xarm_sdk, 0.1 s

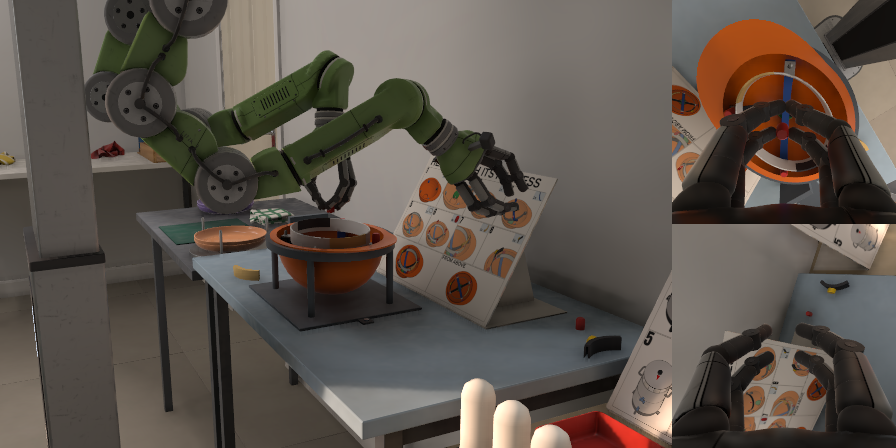R 585 -328 1067, 74 -20 -65, -67 -31 -67, 25, tips 18 -20 146, 18 21 147, -18 20 147, -18 -21 147. L 377 -34 1028, -11 -15 -98, -78 62 -1, 0, tips 19 8 146, 18 -5 146, -18 -16 147, -18 12 147. Base. Camera -187 -1293 1293, 41 89 -22, 91 -42 -2
right.set_servo_cartesian([585.0, -328.5, 1067.4, -133.9, -21.2, -85.8])
right.set_gripper_position(169)
right.move_thumb(18.4, -20.3, 146.5)
right.move_index(18.4, 20.8, 147.1)
right.move_middle(-18.4, 20.3, 146.8)
right.move_ring(-18.4, -20.6, 146.8)
left.set_servo_cartesian([376.7, -33.5, 1027.9, -179.6, -10.7, -128.6])
left.set_gripper_position(0)
left.move_thumb(18.5, 7.6, 146.4)
left.move_index(18.4, -5.4, 146.1)
left.move_middle(-18.4, -15.5, 146.8)
left.move_ring(-18.4, 12.2, 146.9)
base.move(0.0, 0.0, 0.0)

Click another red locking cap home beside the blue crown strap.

right.set_servo_cartesian([584.8, -328.4, 1067.5, -133.9, -21.2, -85.8])
right.move_thumb(18.4, -21.0, 146.5)
right.move_index(18.4, 20.7, 147.1)
right.move_middle(-18.4, 20.2, 146.8)
left.set_servo_cartesian([337.8, -73.6, 1020.0, -180.1, -11.8, -135.1])
left.move_thumb(18.5, 4.9, 145.3)
left.move_index(18.4, -1.6, 144.4)
left.move_middle(-18.4, -9.1, 144.8)
left.move_ring(-18.4, 6.0, 144.8)
base.move(0.1, -0.1, 0.0)
